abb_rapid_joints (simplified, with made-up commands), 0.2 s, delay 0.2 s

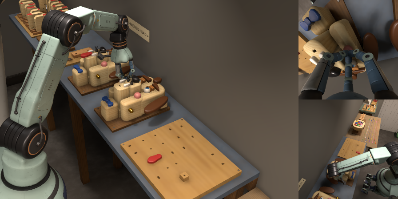R joints -37 25 84 -15 70 5, 437 277 119, 3 -17 -98, 79 61 -8, 0, tips 0 -6 145, 5 3 144, -6 5 145. Torso joints 275. Base. Camera -16 -933 957, 35 73 -59, 91 -42 2
MoveAbsJ [-37.1,25.1,83.6,-14.7,70.2,4.7], v10, fine, tool0;
g_MoveTo 0.0;
Set_thumb [0.0,-6.0,145.1];
Set_index [4.9,3.5,144.3];
Set_middle [-6.1,4.7,144.7];
Set_torso [275.2];
Set_base [0.0,0.0,0.0];

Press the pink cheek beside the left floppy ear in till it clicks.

MoveAbsJ [-36.4,26.2,77.9,-13.0,74.2,2.8], v150, fine, tool0;
Set_thumb [0.0,-6.5,146.7];
Set_index [5.8,3.4,146.6];
Set_middle [-5.6,3.2,146.7];
Set_base [0.1,0.1,0.0];
